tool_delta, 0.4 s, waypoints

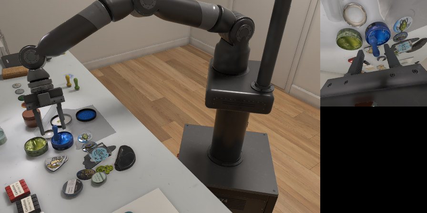R -335 553 685, 22 87 -43, 90 -1 44, 52. Camera 1381, 0 56 83, 100 0 0

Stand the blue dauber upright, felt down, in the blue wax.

R499504454
